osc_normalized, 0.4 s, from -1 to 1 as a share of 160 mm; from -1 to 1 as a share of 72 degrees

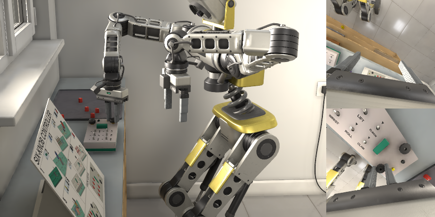R 407 -108 63, 0 0 -100, 69 -72 0, 23. L 321 311 223, 0 0 -100, 0 100 0, 110. Base. Camera 830 1588 710, -33 -89 -33, -94 34 1

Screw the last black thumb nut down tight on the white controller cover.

[0.000, 0.000, 0.000, -0.001, 0.003, -0.615, 1.00, 0.000, 0.000, 0.000, 0.000, 0.000, 0.000, -1.00, 0.000, 0.000, 0.000]
